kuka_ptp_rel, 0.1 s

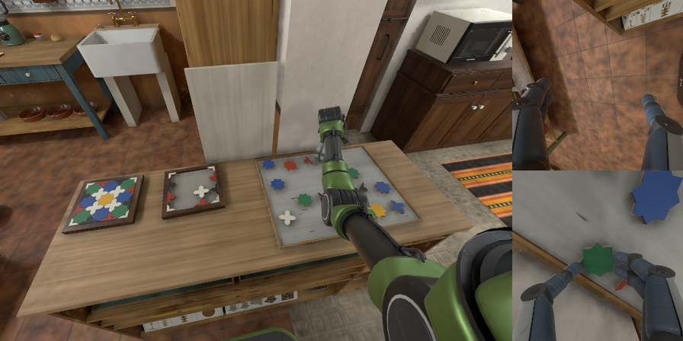R joints 17 48 58 -19 -71 -150, 743 -457 842, -1 1 -100, -69 72 2, 46, tips 0 -32 146, 12 31 147, -12 31 146. L joints 73 -21 119 0 -112 -1, 166 491 650, 13 42 -90, -27 -85 -44, 126, tips 0 75 145, 12 -74 147, -12 -74 146. Torso joints 494. Base. Head -12 47. Camera 111 -17 1499, 66 -14 -73, -21 -98 0

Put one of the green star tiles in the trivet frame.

R: PTP_REL {A1 0.00, A2 -0.02, A3 -0.08, A4 -0.01, A5 0.09, A6 0.03}
R: GRIP(44.4)
R: SET_thumb({thumb_x 0.0, thumb_y 2.5, thumb_z 0.0})
R: SET_index({index_x 0.0, index_y -2.1, index_z 0.0})
R: SET_middle({middle_x 0.0, middle_y -2.5, middle_z 0.1})
